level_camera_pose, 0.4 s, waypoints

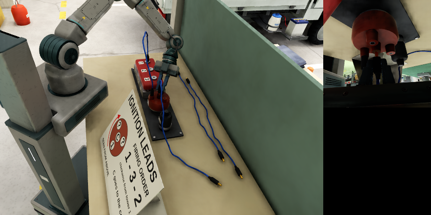R 43 696 878, -25 72 -65, 93 0 -36, 16. Base. Camera 839, 5 68 73, 100 -7 0
R511674469475572435593500464016 B500500500

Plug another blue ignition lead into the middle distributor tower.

R511675469475572435593500464000
